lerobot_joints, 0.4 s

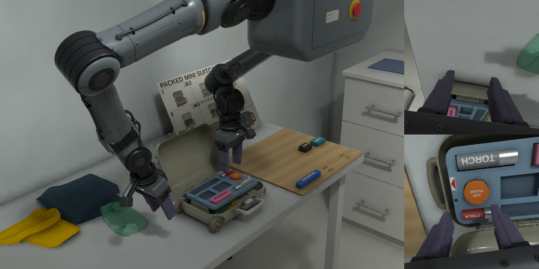R joints 47 11 -97 93 -75 -42 162, 263 2 107, 0 0 -100, -10 99 0, 56. L joints 33 79 -95 113 -26 -8 18, 209 330 117, 1 -37 -93, 100 3 0, 50. Torso joints 589. Base. Camera -732 1076 877, 66 -63 -41, -70 -71 -4
{"right_j1.pos": 47.2, "right_j2.pos": 11.5, "right_j3.pos": -97.3, "right_j4.pos": 92.8, "right_j5.pos": -74.5, "right_j6.pos": -42.3, "right_j7.pos": 162.0, "right_grip.pos": 60, "left_j1.pos": 33.3, "left_j2.pos": 79.4, "left_j3.pos": -94.9, "left_j4.pos": 112.7, "left_j5.pos": -25.7, "left_j6.pos": -7.6, "left_j7.pos": 17.8, "left_grip.pos": 54, "t1.pos": 589.4, "forward.pos": 0.0, "left.pos": 0.0, "turn_left.pos": 0.0}

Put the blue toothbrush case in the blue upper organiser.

{"right_j1.pos": 50.0, "right_j2.pos": 23.0, "right_j3.pos": -107.2, "right_j4.pos": 109.2, "right_j5.pos": -69.8, "right_j6.pos": -45.1, "right_j7.pos": 136.5, "right_grip.pos": 47, "left_j1.pos": 33.4, "left_j2.pos": 79.5, "left_j3.pos": -94.8, "left_j4.pos": 112.8, "left_j5.pos": -25.7, "left_j6.pos": -7.7, "left_j7.pos": 17.9, "left_grip.pos": 54, "t1.pos": 588.9, "forward.pos": -0.1, "left.pos": 0.0, "turn_left.pos": 0.0}
